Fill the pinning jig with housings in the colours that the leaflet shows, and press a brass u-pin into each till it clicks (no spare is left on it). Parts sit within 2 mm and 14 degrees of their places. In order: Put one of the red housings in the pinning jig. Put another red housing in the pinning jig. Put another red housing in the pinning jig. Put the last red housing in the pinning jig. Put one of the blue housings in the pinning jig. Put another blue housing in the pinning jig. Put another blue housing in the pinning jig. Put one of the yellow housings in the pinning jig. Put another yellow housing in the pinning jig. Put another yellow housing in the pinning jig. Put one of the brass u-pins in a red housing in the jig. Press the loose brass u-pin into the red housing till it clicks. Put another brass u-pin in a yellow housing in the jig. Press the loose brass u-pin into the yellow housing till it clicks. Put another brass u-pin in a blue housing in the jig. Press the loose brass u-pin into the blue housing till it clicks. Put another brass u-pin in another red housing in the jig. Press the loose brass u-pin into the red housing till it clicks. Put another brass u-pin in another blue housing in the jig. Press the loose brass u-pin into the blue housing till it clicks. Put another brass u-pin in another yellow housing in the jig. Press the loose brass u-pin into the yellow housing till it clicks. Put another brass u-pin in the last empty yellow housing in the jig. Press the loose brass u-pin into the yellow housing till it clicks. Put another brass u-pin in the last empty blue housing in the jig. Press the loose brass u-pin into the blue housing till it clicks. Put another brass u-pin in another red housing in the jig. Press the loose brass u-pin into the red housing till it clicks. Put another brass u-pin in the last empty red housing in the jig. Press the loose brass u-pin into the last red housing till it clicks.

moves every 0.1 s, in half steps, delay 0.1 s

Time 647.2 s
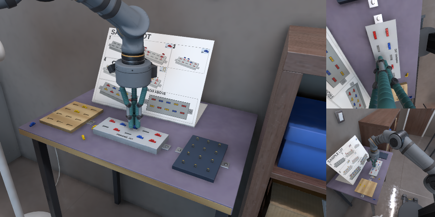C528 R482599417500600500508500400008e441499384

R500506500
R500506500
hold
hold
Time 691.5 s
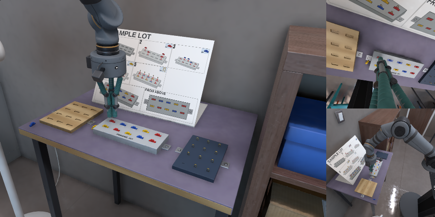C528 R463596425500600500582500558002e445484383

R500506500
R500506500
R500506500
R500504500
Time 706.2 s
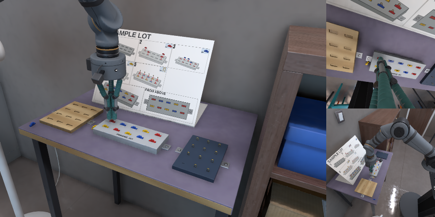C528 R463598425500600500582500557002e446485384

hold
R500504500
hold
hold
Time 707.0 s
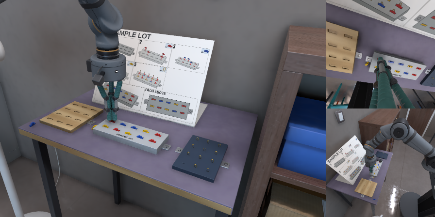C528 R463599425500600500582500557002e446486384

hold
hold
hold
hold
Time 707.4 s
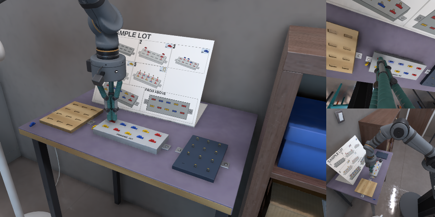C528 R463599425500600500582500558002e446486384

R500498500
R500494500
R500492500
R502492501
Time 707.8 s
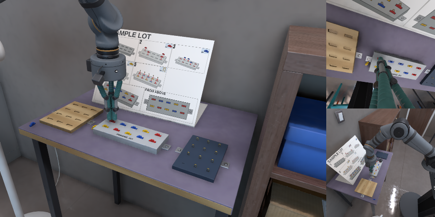C528 R463598425500600500582500558002e446485384

hold
R499502502
R500506500
hold
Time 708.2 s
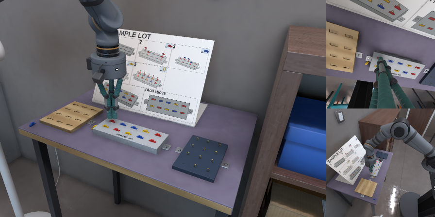C528 R463597426500600500582500558002e446485384

R500504500
R500504500
R500506500
hold
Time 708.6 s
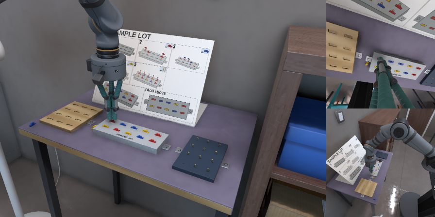C528 R463599426500600500582500558002e446486384

R500502500
hold
hold
hold
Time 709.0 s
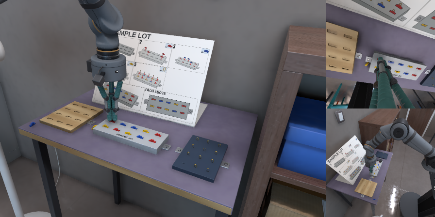C528 R463599426500600500582500558002e446486384

hold
R500500500500500500510
R500500500500500500507
hold
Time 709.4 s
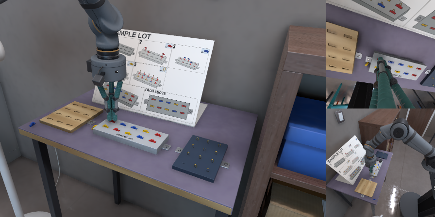C528 R463599426500600500582500558005e446486384

hold
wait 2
R500494500
R499486502
R496486502
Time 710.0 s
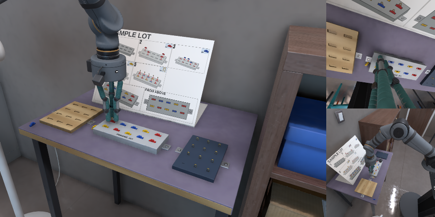C528 R463598426500600500582500557013e446485384

R493490502500500500487
R490496502
R490500502
R493504502
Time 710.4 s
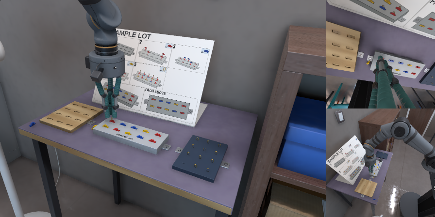C528 R461596426500600500582500557003e444484384

R499508502
R500510500
R500510500
R500510500
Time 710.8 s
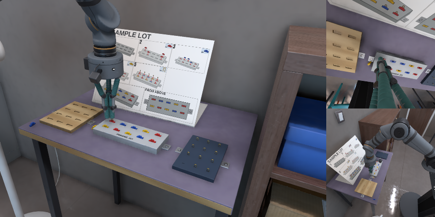C528 R461598426500600500582500557002e444485385

R498514499
R498518499
R498520499
hold
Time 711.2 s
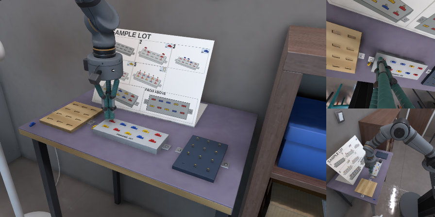C528 R461598426501600501582499558002e444486385

hold
hold
hold
hold
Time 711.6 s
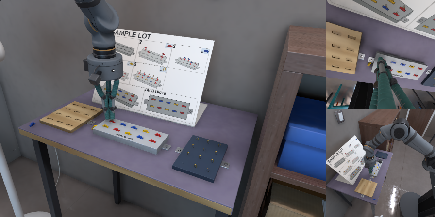C528 R461598427501600501582499558002e444486385

R498508496
R498498496
R500490497
R503480497499500502520
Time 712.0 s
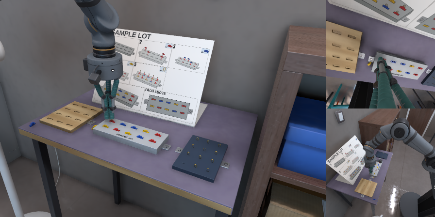C528 R461598426500600500582499558002e444485385

R517482486500500500500
R537492471
R564498449
R585500433
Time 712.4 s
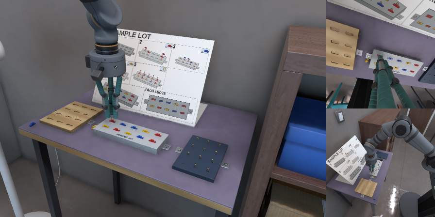C528 R464595423500600500582500558017e446483382

R597500422
R601500420
R602500418
R602500418
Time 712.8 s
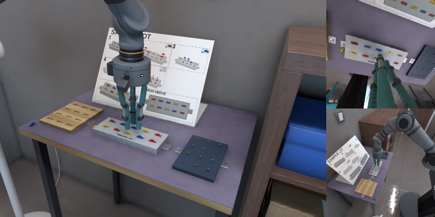C528 R488595405500600500582500557022e464480369

R602500418
R601500420
R597500422
R590500427
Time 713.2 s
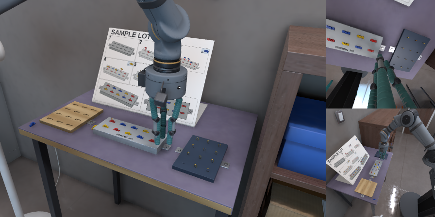C528 R510595387500600500582500558022e479482356

R573500441
R554502457
R535504474
R516508487
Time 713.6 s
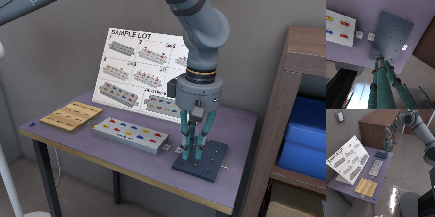C528 R523595376500600500582500558022e486484350

R507512495
R503512500
R500508500
hold
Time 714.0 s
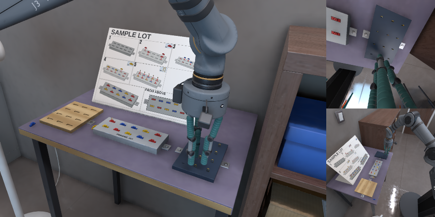C528 R526597374500600500582500558022e487486349

hold
hold
hold
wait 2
R500508503500500500490
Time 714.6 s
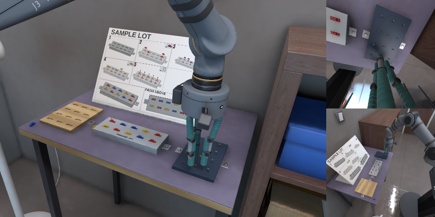C528 R526598374500600500582500557022e487486349

R501516506
R501518506
R502514504
R502510501
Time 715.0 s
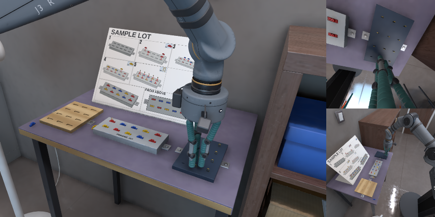C528 R526601375500600500582500557012e488488350

R500508500
R500506500
R500504500
R501504498
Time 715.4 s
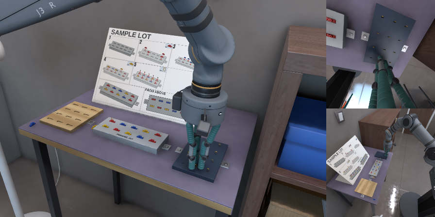C528 R526602375500600500582500557012e489490350

R501504498
hold
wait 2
R499498502
hold
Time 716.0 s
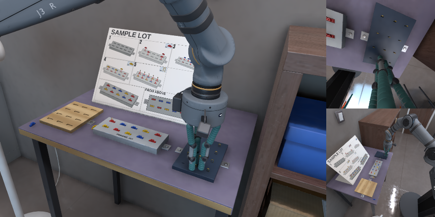C528 R526603375500600500582500557012e489490350

hold
R500502500
hold
hold
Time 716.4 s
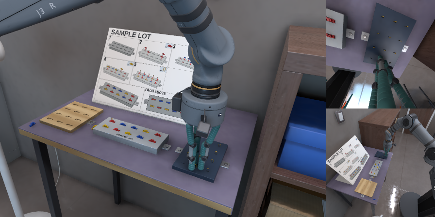C528 R526603375500600500582500557012e489490350

hold
R500500500500500500488
hold
hold
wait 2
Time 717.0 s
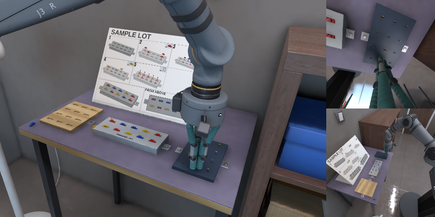C528 R526603375500600500582500557003e489490350

hold
hold
hold
hold
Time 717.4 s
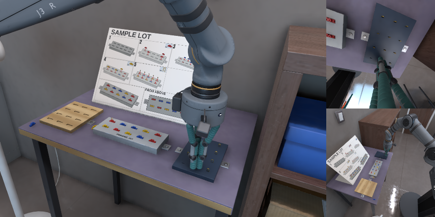C528 R526603375500600500582500557002e489490350

hold
R500490500
R500480500
R500468500
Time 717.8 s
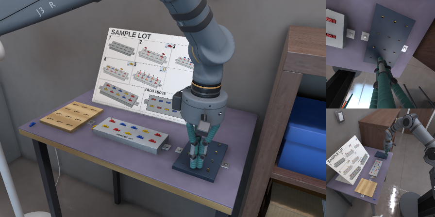C528 R526601375500600500582500557002e489490350

R499462502
R487466510
R468476520
R441488539
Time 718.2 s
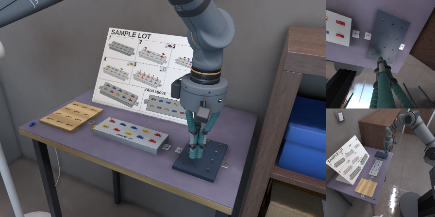C528 R524594377500600501582500557002e486485349

R416496557
R400500567
R393500572
R393500572
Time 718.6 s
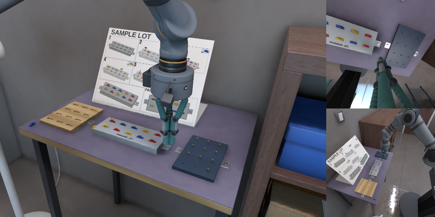C528 R505593389501600500582499557002e475479357

R391500571
R393500569
R394500571
R398500569
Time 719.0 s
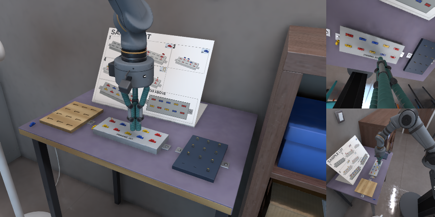C528 R481593405500600500582500557002e460477369

R408502561
R426502548
R448500535
R469498521
